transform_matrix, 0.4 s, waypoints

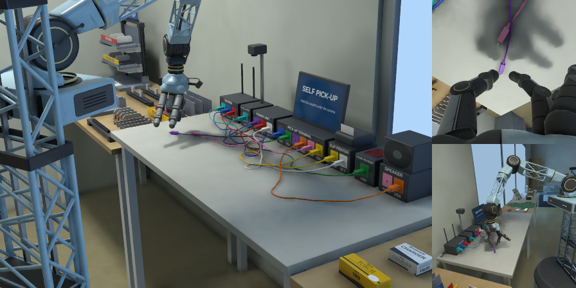R 738 131 71, -2 6 -100, -95 -30 0, 20, tips 0 -23 176, 30 125 157, 0 20 178, -30 122 159. Base. Camera -932 -1194 705, 78 53 -33, 55 -83 -4
matrix: 0.303 -0.953 -0.021 0.738 -0.951 -0.304 0.058 0.131 -0.062 0.003 -0.998 0.071; gripper: 0.020; thumb: 0.000 -0.023 0.176; index: 0.030 0.125 0.157; middle: 0.000 0.020 0.178; ring: -0.030 0.122 0.159
base: 0.000 0.000 0.000

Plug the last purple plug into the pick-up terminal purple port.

matrix: 0.260 -0.965 -0.012 0.740 -0.964 -0.260 0.060 0.131 -0.061 -0.004 -0.998 0.021; thumb: 0.000 -0.022 0.176; ring: -0.030 0.126 0.156
